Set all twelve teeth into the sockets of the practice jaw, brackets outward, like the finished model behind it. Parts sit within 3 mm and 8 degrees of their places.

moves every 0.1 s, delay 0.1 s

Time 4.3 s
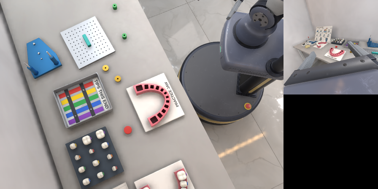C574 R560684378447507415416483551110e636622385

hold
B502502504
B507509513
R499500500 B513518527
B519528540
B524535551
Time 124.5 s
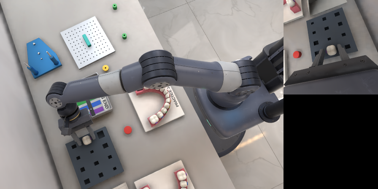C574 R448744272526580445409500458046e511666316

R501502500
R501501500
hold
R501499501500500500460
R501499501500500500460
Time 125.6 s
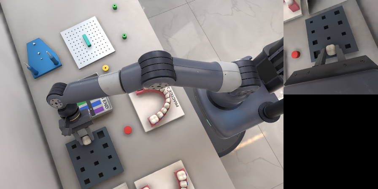C574 R448744272526580445409501458033e511666316

R504468503500497501500
R509463508500493500500
R522465522500483500500
R536473535500473500500
R543481542500468500500
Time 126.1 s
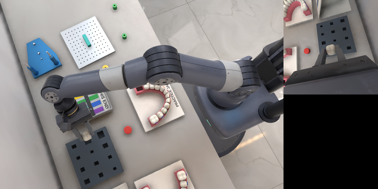C574 R454728279534580451418500443033e516658318

R545488544500466499500
R545493545500465499500
R545496548500464499500
R544498547500464500500
R543500546500465500500
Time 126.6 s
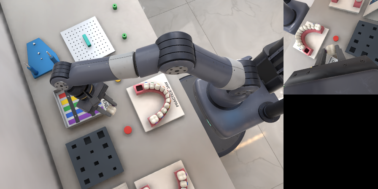C574 R478723303557580481468499405033e525647322

R539502543501468500500
R533504538501471499500
R526505530501477499500
R521506523500482500500
R514506515500488500500
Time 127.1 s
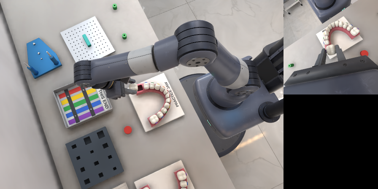C574 R495725323559580512519500402033e535638322

R508506510500492500500
R504505505
R502503501
hold
R500501500
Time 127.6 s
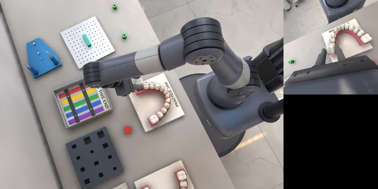C574 R498727327558580517529500404033e536637322

hold
hold
hold
R501504501
R501508501
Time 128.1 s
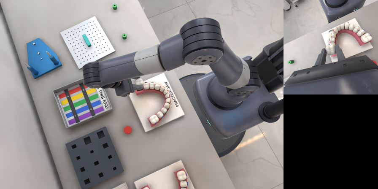C574 R498728327558580517529500404033e536638322

R501513500
R501515500
R501515500
R501515501
R501513501
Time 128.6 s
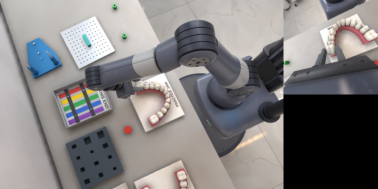C574 R498736327558580517529500404033e532640322

R501511500
R500510500
R501508500
R501505501
R501503501
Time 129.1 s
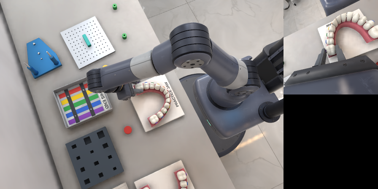C574 R498741327558580517529500404033e530642322

hold
hold
R500502500500500500510
R500502500500500500507
R501502500
hold
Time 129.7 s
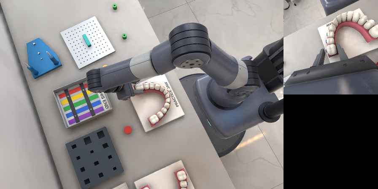C574 R498741327558579517529500404040e530642322

R501497501
R501488501
R503476500500500501526
R506466500
R511462500
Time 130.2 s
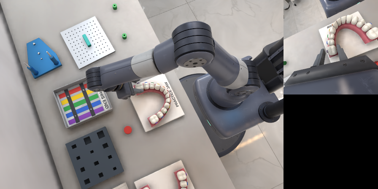C574 R499734327558580517529500404047e535638322

R518464500
R520468500
R517474501
R511481501
R507486500
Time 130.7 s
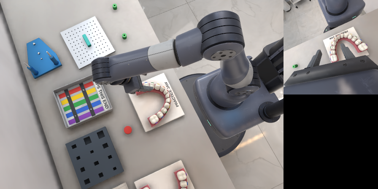C574 R507717327557580517529500404066e548630323

R503491500
hold
hold
hold
hold
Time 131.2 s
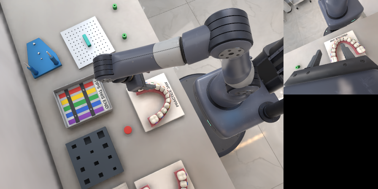C574 R508714327558580517529500404066e549629323

hold
hold
hold
hold
hold
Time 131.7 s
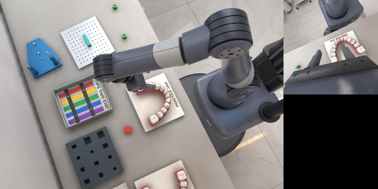C574 R508714327558580517529500404066e549629323

hold
hold
hold
hold
hold
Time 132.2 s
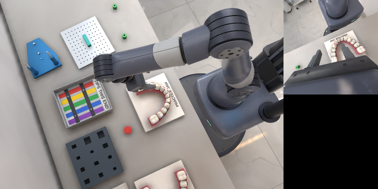C574 R508714327558580517529500404066e549629323

done
